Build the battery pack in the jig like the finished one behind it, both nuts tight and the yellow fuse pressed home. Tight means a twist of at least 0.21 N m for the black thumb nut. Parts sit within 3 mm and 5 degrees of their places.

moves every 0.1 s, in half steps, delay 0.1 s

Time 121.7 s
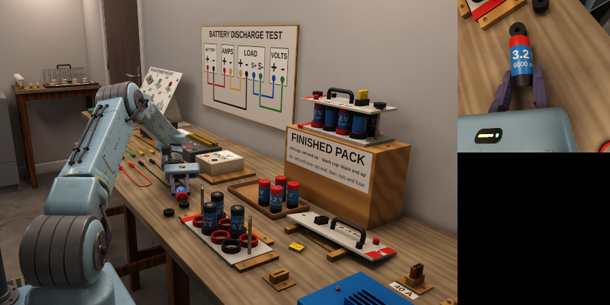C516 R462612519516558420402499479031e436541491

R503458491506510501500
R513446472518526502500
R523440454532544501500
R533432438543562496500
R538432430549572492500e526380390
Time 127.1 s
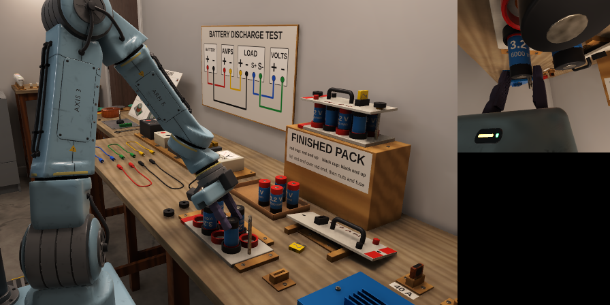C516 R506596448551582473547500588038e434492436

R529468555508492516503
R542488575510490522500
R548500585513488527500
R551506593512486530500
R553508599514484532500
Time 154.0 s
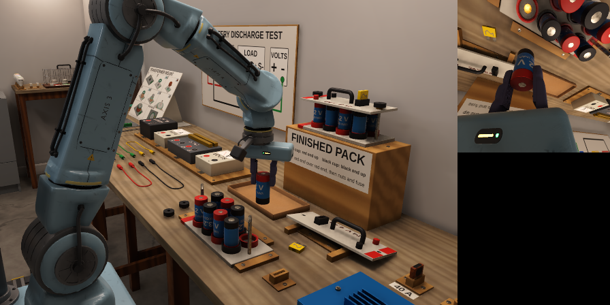C516 R515581462500600500404500528030e460491422

R468518447498492501500
R480540465500496500500
R490556485
R497560495
R500548500
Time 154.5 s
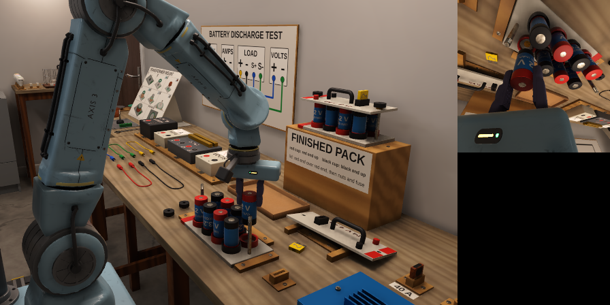C516 R509590452500600500403500523030e454488416

R500530500
R500512500
hold
hold
R500500500
R500504500
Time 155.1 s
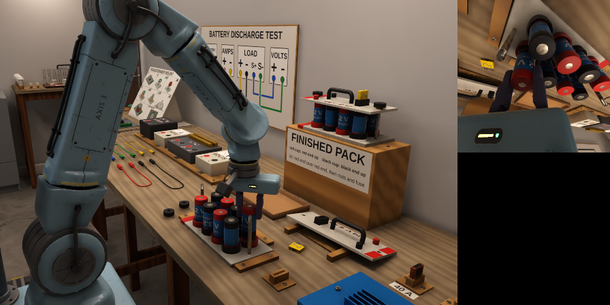C516 R509596452500600500403500523030e459490418

R498508501
R500510500
R500510500
R500510500
R500510500
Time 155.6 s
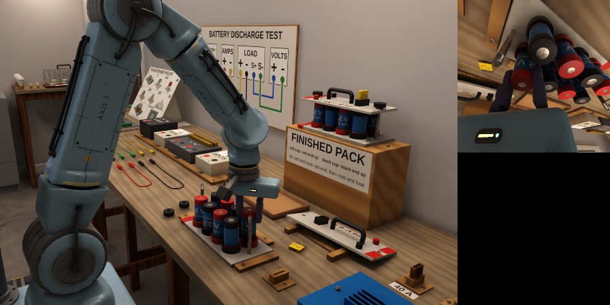C516 R509598452500600500403500523030e460490419

R501510502
R500510500
R500506500
R500502500
hold
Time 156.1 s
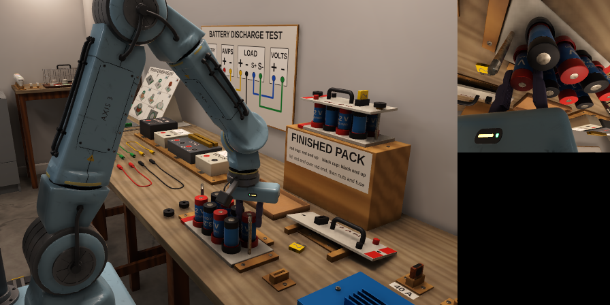C516 R509601452500600500403500523030e461491420

hold
R498500501500500500510
R496498501500500500507
R496498501
hold
hold
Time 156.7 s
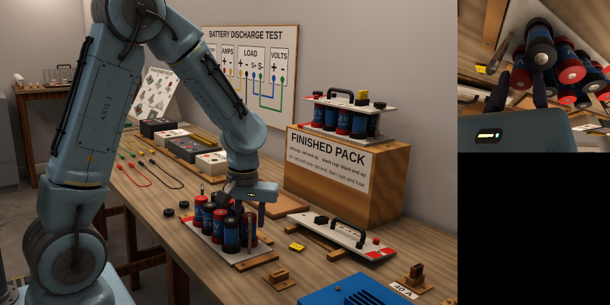C516 R508601452500600500403500523038e461491420

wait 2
R500492500
R500480500
R503462501500498500500
R511452502500494500500
R539458505502482503500
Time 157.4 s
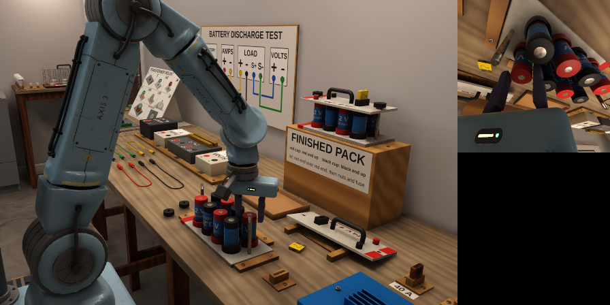C516 R508596452500600500403500522038e459490418

R572472508503466508496
R605490511500452512500
R623504513500442514494
R630516516500440514500
R629522514499440513500
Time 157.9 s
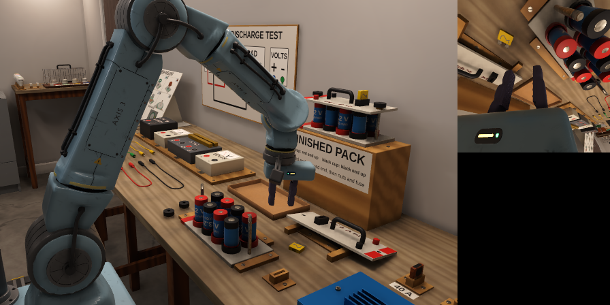C516 R530590455492600499401492488031e473496421

R624524515499442513500
R615524511498448511497
R589518509497460507500
R558512508498472504500
R527504504
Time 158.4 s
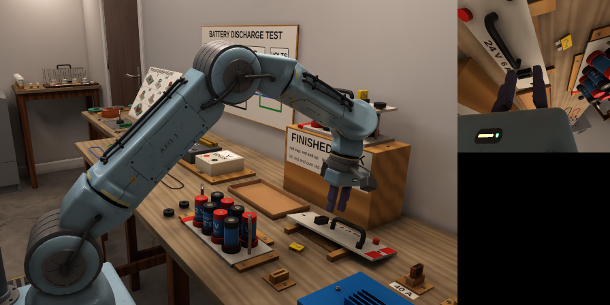C516 R561596458483598491420481443028e501517427

R508502502500496500500
hold
hold
R502512503
R502526503
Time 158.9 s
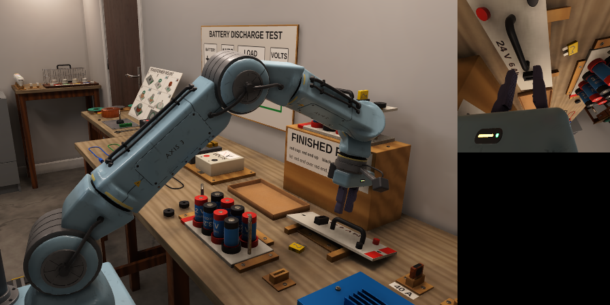C516 R564597458484598490424481438028e504520428

R502540503498498504500
R502544503
R503536505
R506522506495500508478
R507514507
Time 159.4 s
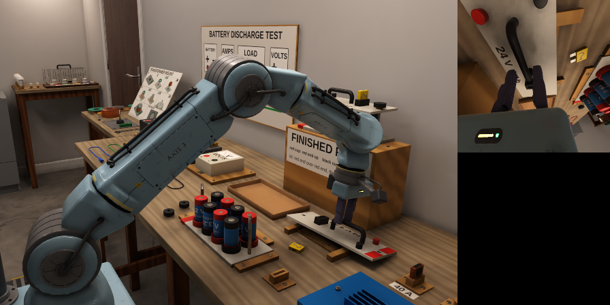C516 R564604459486599491424484438028e505521428

R507514507
hold
hold
hold
hold
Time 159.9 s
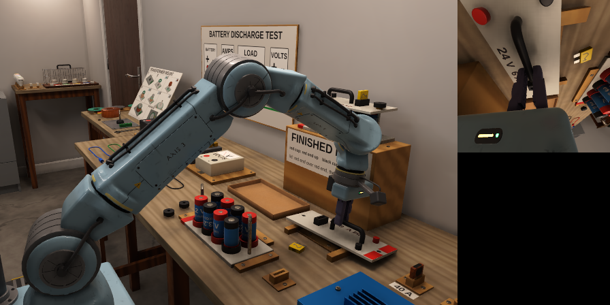C516 R565604459488599493423486438010e505521428

R505496504
R505480504
R506448506493500512500
R505418508495504508500
R494402513499522498500
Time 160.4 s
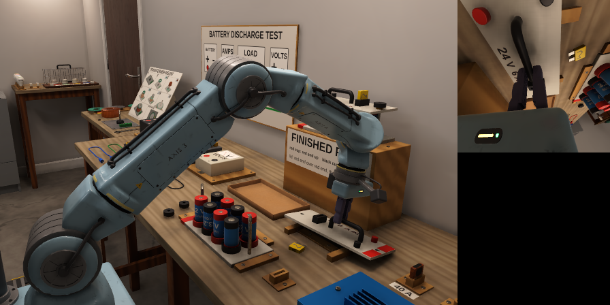C516 R563602459482598490423480439010e505522429

R478410517500542493500
R449440514500564493500
R431460511500582493500e424436497
R424466511500592493500e418438499
R425470513500594493500e417442497
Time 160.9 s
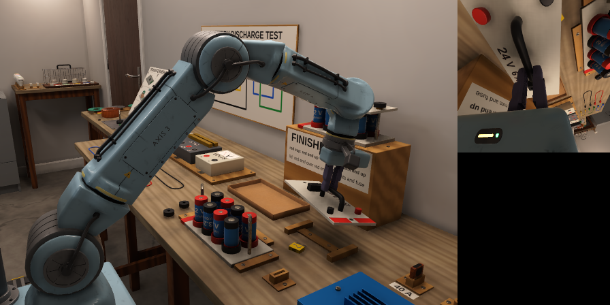C516 R554584462483599498403483480010e493509428

R433476510497590492500
R438480512496586493500
R442486509497584495500
R445490507495582496500
R445492507493580497500
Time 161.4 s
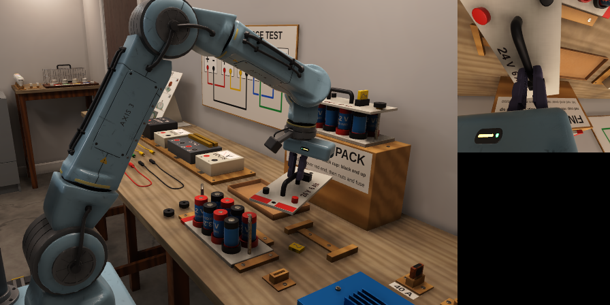C516 R536578465493600507420490559010e472497427

R445494507493582497500
R447496503493582497500
R448500501493580500500
R448500501493580500500
R447500499491584501500
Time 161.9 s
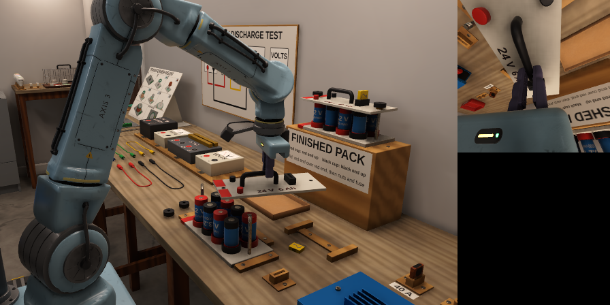C516 R521577466500600504484496599010e458491426

R446502497492586503500
R445502496493586504500
R442502492493588504500
R445504493496580505500
R454508492496566505500
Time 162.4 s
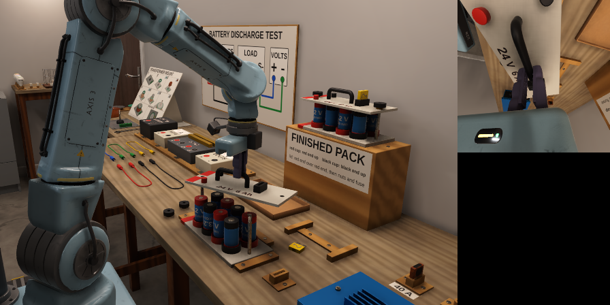C516 R506577465498600497560503580010e449489423

R470512494498546504500
R484516498498524501500
R494514499
R498510501
R500504500501500502500
